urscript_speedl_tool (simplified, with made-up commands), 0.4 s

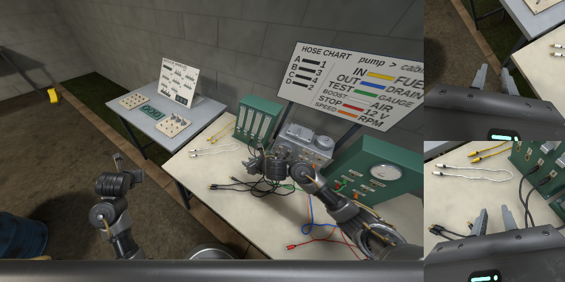R 183 614 412, -28 71 65, 86 -11 49, 31. L -342 578 323, -18 77 62, 98 8 18, 31. Base. Head 0 48. Camera 718, 0 74 67, 100 0 0

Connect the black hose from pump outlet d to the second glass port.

right: speedl(in_tool([-0.039, -0.093, 0.017, 0.51, -0.11, -0.45]), a=5)
right: rq_move(182)
left: speedl(in_tool([0.000, 0.000, 0.000, 0.00, 0.00, 0.00]), a=5)
left: rq_move(182)
set_base([0.000, 0.000, 0.000])
set_head([0.00, 0.00])
